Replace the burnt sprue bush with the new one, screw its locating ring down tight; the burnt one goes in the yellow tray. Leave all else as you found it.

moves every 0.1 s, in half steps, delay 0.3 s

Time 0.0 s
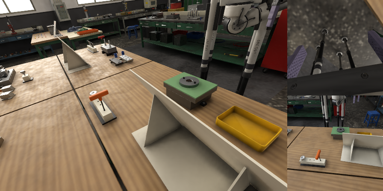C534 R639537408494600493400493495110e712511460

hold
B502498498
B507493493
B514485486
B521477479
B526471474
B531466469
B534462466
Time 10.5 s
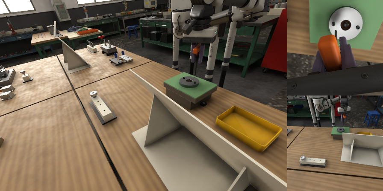C534 R548559390500600500418500557017e624520435

R501522496
R502516499500494500500
R500508500500458500500
R501504502500418500500e500478508
R502500501500400500500e500466513
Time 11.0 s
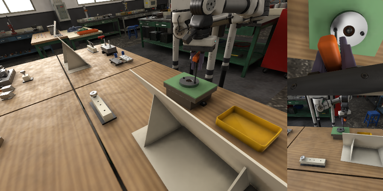C534 R548567388500600500418500557017e624524434

R502500501500398500500e498462515
R502500501500398500500
R501500502500398500500e494458514
R501502502500398500500e495478506
R501504502500396500500e501496502
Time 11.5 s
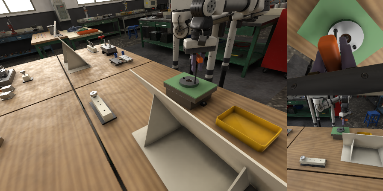C534 R548568388500600500400500492017e625518437

R501504502500394500500
R501504502500390500500e499504498
R501504502500388500500
R501504502502388499500e501510496
R501504502500388500500
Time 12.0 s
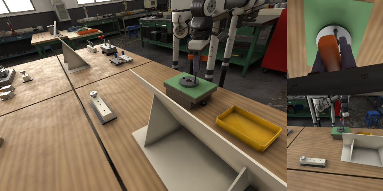C534 R548568389500600499450499413017e624513439

R500504500500388500500e501508496
R500504500500388500500
R500504500500390500500e501508496
R500504500500390500500
R500504500500388500500e499502498
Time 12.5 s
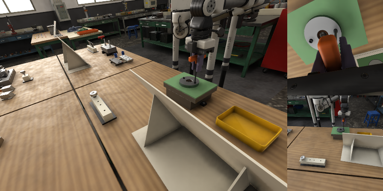C534 R548568389500600499550499413017e624514439

R500504500500388500500e499502498
R500504500500388500500
R499504498500388500500e499502496
R499504498500388500500e499504496
R501504498500388500500e501510496
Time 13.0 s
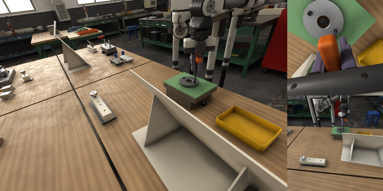C534 R548568389500600499600500499017e624514438

R502504499500388500500
R502504499500388500500e499504498
R502504499500396500500
R502504499499436498500
R502504499499476498500
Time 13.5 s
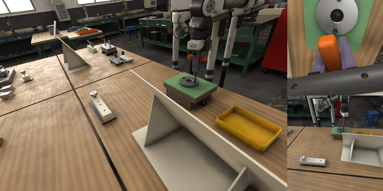C534 R548568389500600500551500586017e624513438

hold
hold
R502496499
R502490499501508498500
R502490499501548498500
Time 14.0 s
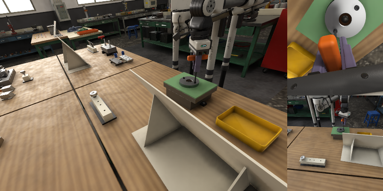C534 R548568389500600500503500600017e623512439

R500494500500594500500
R498500501500616500500
R499500502500620500500e502540485
R501500502501620498500
R501500502501618498500e499524490
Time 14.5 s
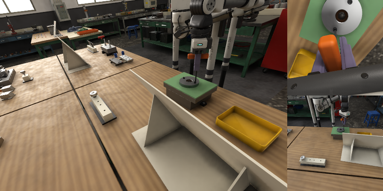C534 R548566389500600500538500593017e624516437

R500502500502618499500e500500500
R500500500500620500500
R502498501500620500500e501498502
R501500502502618499500e501496502
R500500500501618498500e500496500
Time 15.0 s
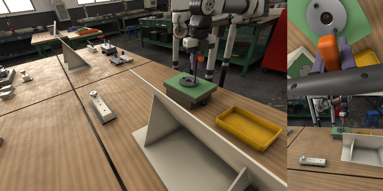C534 R548567389500600500598500519017e624523434

R500500500500620500500e501498502
R502500499500620500500e502504501
R502500499500620500500e501494504
R501500498502620499500e499502498
R502500499501618498500e499502498
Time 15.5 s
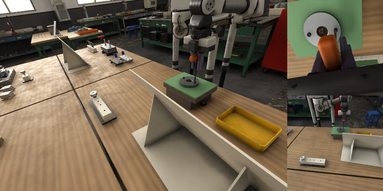C534 R548567389500600500551500414017e625524434

R499500498500618500500e500500500
R499500498500620500500e500502500
R500500500500620500500e501498502
R500500500500620500500e499506498
R499498498502620499500e500496500
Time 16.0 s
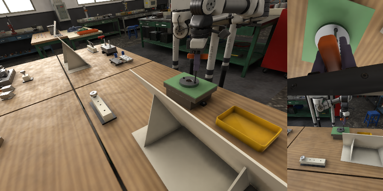C534 R548567389501600500455500411017e625524434

R499500498502620499500e498496499
R498500499500620500500
R498500501500612500500e498534488
R500504500500570500500
R500508500
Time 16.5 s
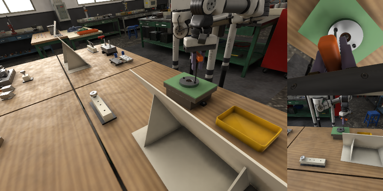C534 R548567388500600500401500512017e624524434

R500508500500504500500
R500506500499492498500
R502502499500450500500e502480508
R502502501500406500500
R502502501500386500500e502464514
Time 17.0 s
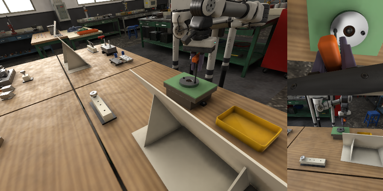C534 R548568388500600500421500561017e625529433

R502502501499382498500
R502502501500380500500e498458515
R502502501500380500500
R501502502502380499500
R501502502501380498500
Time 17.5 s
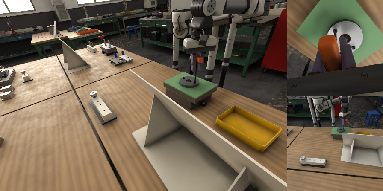C534 R548568388500600499401500487017e625523435

R501502502499380498500
R501502504500382500500e499492502
R501502502500382500500
R501502502502380499500e499504496
R501502502500380500500
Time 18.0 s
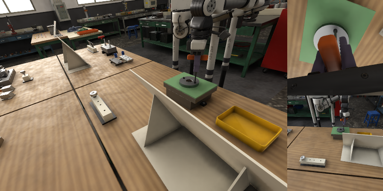C534 R548568389500600500458500409017e624514438

R499502502500382500500e499502498
R498502501500380500500
R498502501502380499500e499504496
R500502500500380500500
R500502500500382500500e501506498
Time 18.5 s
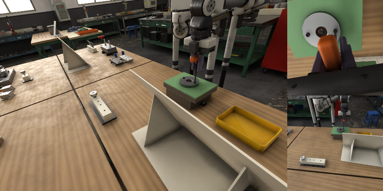C534 R548568389500600499571499430017e624513439

R500502500500382500500
R499502498500380500500e500510494
R499502498500380500500
R501502498500380500500e499492502
R502502499498380501500e502506499
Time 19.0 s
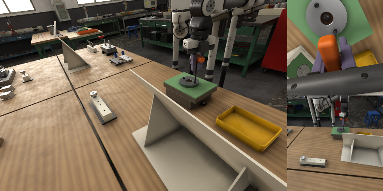C534 R548568389500600500595500532017e623512438

R502502499498390499500e501508498
R502502499499430498500
hold
hold
hold
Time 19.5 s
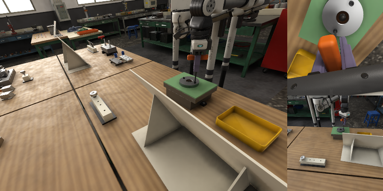C534 R548568389500600500515500599017e624513438

R502496499500500500500
R502490499500506500500
R500490500499548498500
R500494500499594498500e502532485
R498500501501616498500
R498500501501620498500e502536485
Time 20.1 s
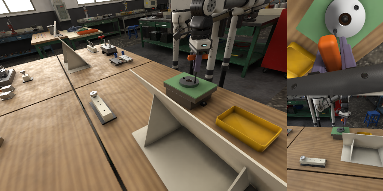C534 R548567389499600500504500600017e624513438

R501500502502620499500
R501498502502620499500e501526491
R500500500500620500500e500502500
R500500500500618500500e500502500
R501500502502618499500e501492504
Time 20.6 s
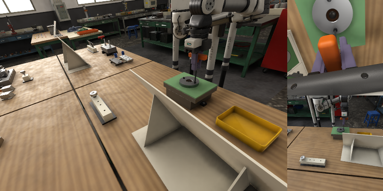C534 R548566389500600500587500550017e624523434

R500500500501620498500e499500498
R502500499499620498500e501496502
R502500499500620500500e503500503
R502500499502620499500e502500501
R502500499502620499500e501496502
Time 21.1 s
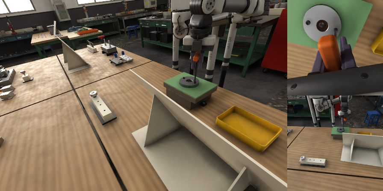C534 R548566389500600500583500444017e624523434

R500500500500618500500e502508499
R500498500500618500500e501498502
R499500498500620500500e499504498
R501500498500620500500e501498502
R499500498500620500500e500500500
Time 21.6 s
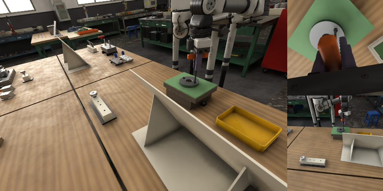C534 R548566389500600500497500400017e625524434

R500500500499620498500e498498499
R500500500501620498500e498492501
R500500500502618499500e499508496
R498498499502618499500e498528488
R498500499500612500500e498532488
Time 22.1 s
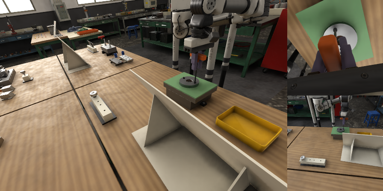C534 R548566388500600499405500469017e625524434

R499504498500572500500
R500510500
R500508500
R500506500500492500500
R502502499500452500500e502486506
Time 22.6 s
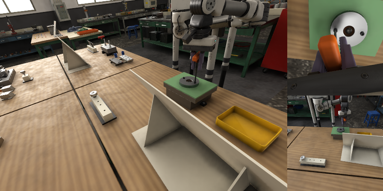C534 R548567388500600500420500560017e624529432

R502502501498406501500
R502502501498384501500e502466514
R502502501500382500500e500458515
R502502501502380499500
R501502502500380500500
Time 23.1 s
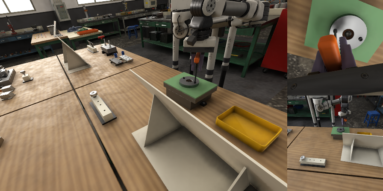C534 R548568388500600500409500541017e625527433

R501502502499380498500
R501502502502382499500e495466510
R501502502502382499500
R501502502500380500500e497484505
R499502502500380500500
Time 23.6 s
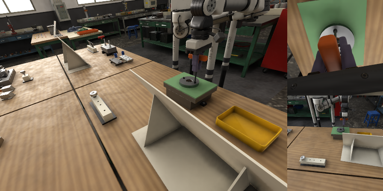C534 R548568389500600499431499428017e625518437

R499502502500382500500e499502498
R499502502500382500500
R498502501500380500500e499500498
R498502501501380502500
R498502501501380502500e499504498
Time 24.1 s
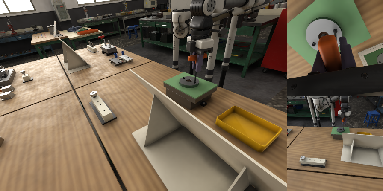C534 R548568389500600499534499406017e624514438

R498502501501380502500e499504498
R498502501500382500500e501508496
R499502498500382500500e499502498
R499502498500380500500e499504496
R499502498498380501500e500500500
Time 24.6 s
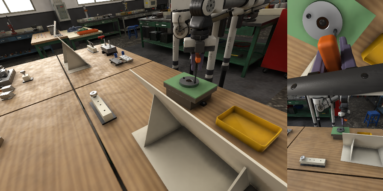C534 R548568389500600500599500489017e624513438

R499502498498382501500e501496502
R501502498498382501500e500500500
R501502498500388500500e501506498
R501502498500428500500
hold
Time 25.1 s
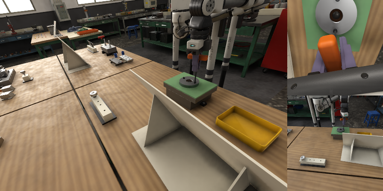C534 R548567389500600500554500584017e623513438

hold
hold
R500496500499500498500
R500490500499506498500
R500490500500548500500
R500494500500594500500
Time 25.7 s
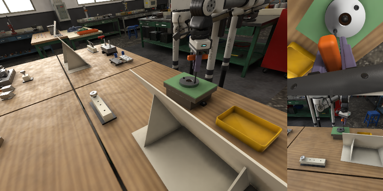C534 R548567389500600500503500600017e623513438

R500500500500616500500e504542484
R498500501499620498500
R501500502501620498500e500536485
R501500502501620498500e501514496
R501500502502620499500e500500500
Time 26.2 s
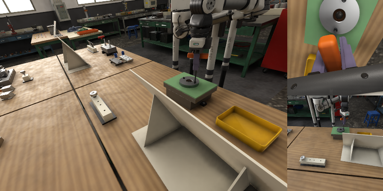C534 R548566389500600500557500582017e624519436

R501498502502618499500e502504499
R502500499502618499500e501496502
R500500500500620500500e500504500
R502500499500620500500e501494504
R502500499500620500500e500500500
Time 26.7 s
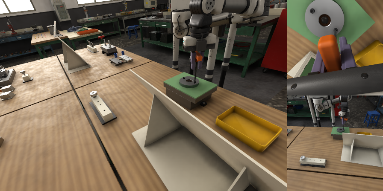C534 R548566389500600500599500485017e624524434

R502500499499618498500e501496502
R500500500499618498500e500500500
R500500500502620499500e499508496
R500500500502620499500e500500500
R501500498500620500500e499506498
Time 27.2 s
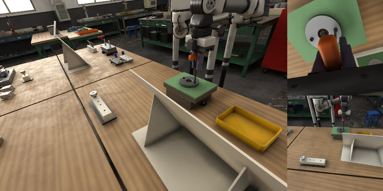C534 R548566389500600500531500405017e625523435

R501498498500620500500e499492502
R499500498500620500500e498496501
R500500500500620500500e498496501
R498500501502620499500e498496499
R500500500501618498500e498510494
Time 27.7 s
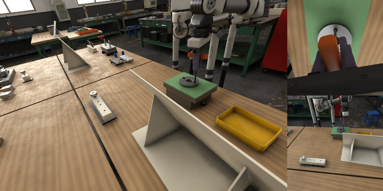C534 R548566389500600500436500423017e625524434

R499500498500618500500e500500500
R498500499500612500500e500500500
R500504500500570500500
R500508500500526500500
R500508500
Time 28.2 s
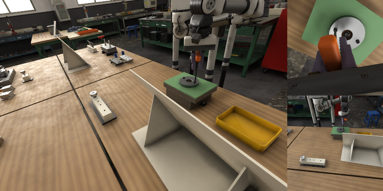C534 R548566388500600500406500534017e624524434

R500506500500492500500
R500504500500450500500e500480506
R502502499500406500500
R502502501500384500500e500462515
R502502501500382500500
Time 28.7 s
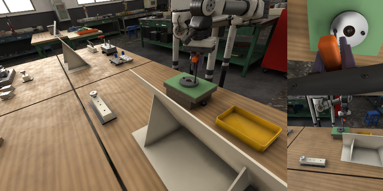C534 R548567388500600500420500560017e625526434

R502502501500382500500
R502502501500380500500
R501502502499380498500
R501502502501380498500e497486503
R501502502500380500500
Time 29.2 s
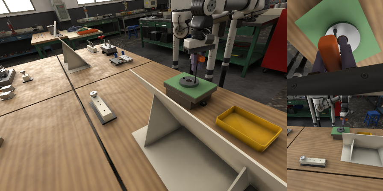C534 R548567388499600500406499465017e625517437

R501502502500382500500e500498500
R501502502500382500500
R499502502500380500500e499504496
R499502502500380500500
R498502501501382502500e499506496
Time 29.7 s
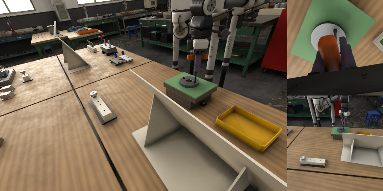C534 R548567389500600499490499400017e624513439

R498502501501380502500
R498502501501380502500e499506496
R498502501500382500500
R498502501500382500500e501510496
R499502498501380502500
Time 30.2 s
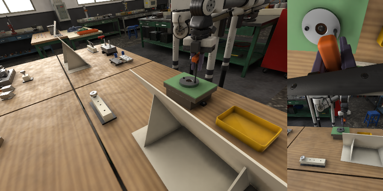C534 R548567389500600499578499438017e624512439

R499502498501380502500e503510497
R499502498498380501500
R499502498498380501500e499492502
R499502498498380501500e501508498
R501502498500390500500
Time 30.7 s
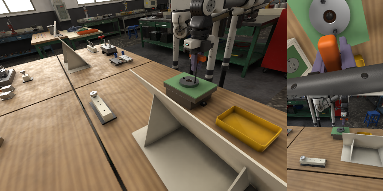C534 R548567389500600500590500543017e624513438

R501502498500432500500e500500500
R502502499500474500500
hold
hold
hold
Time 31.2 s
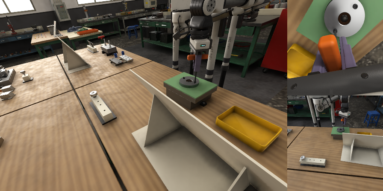C534 R548567389500600500505500600017e623513438

R500496500499500498500
R500490500499508498500
R500488500499550498500
R500494500500594500500e505532488
R500500500502614499500
R498500501502618499500e504540484
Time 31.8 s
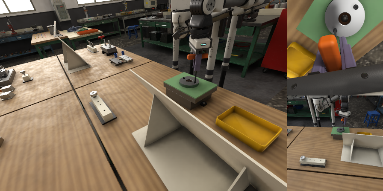C534 R548566389500600500509500600017e623513438

R501500502500620500500
R501500502499620498500e501514496
R501500502499620498500e500502500
R501500502501620498500e502504499
R502500499502620499500e501496502
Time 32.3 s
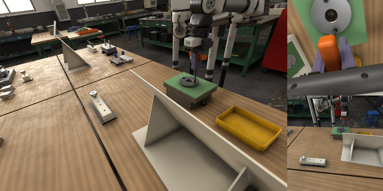C534 R548566389500600500592500540017e625523434

R500500500502618499500e500500500
R500500500500618500500e501494504
R502500499500620500500e500502500
R502498499499620498500e499504498
R502500499500620500500e500502500
